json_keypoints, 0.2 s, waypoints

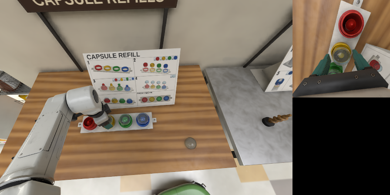R 720 325 55, 0 0 -100, 96 29 0, 70. Base. Head -15 62. Camera 504 179 608, 45 -12 -88, -26 -97 0
{"arm": {"points": [719.8, 324.8, 175.1, 676.6, 311.7, 55.2, 762.5, 337.9, 55.0]}, "base": [0.0, 0.0, 0.000], "head": [-0.262, 1.081]}

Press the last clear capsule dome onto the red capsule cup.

{"arm": {"points": [718.1, 322.7, 186.7, 675.0, 309.4, 66.8, 760.9, 335.2, 66.6]}, "base": [-0.4, 0.0, 0.000], "head": [-0.262, 1.079]}
